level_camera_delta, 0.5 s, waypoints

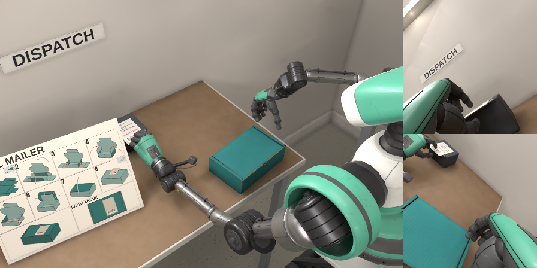R 220 974 1088, 7 99 -15, -72 16 68, 69, tips 15 -11 123, 21 71 126, 4 74 126, -12 72 121, -28 74 109. L -202 1060 1075, -55 47 70, 30 88 -36, 12, tips 15 -28 124, 15 -66 126, 6 -44 74, -10 -40 66, -21 -39 60. Base. Camera 1137, 1 69 72, 100 -1 0

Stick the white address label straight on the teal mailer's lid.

R500500500500500500499t500500500i500500500m500500500r500500500l500500500 L495499507500500500490t500495500i502511500m500500500r500500500l500499500 B500500500
